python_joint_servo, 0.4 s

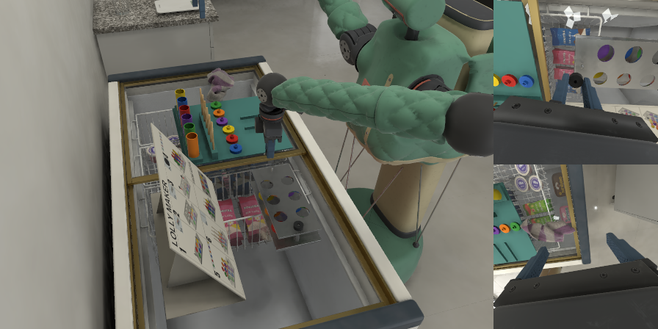R joints -11 117 24 104 119 -94 23, 631 -554 274, 0 0 -100, 0 -100 0, 110. L joints 136 44 -126 125 -64 72 52, 603 163 118, 0 -1 -100, 24 97 -1, 26. Torso joints 474. Base. Camera 966 1027 906, -24 -70 -67, -95 32 0
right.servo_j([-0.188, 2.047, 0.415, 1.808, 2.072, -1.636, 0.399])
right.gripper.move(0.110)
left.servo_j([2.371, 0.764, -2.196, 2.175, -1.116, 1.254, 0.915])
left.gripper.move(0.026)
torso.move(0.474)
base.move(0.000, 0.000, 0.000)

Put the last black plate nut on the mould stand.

right.servo_j([-0.188, 2.046, 0.414, 1.808, 2.070, -1.635, 0.398])
left.servo_j([2.340, 0.796, -2.206, 2.201, -1.169, 1.250, 0.923])
left.gripper.move(0.000)
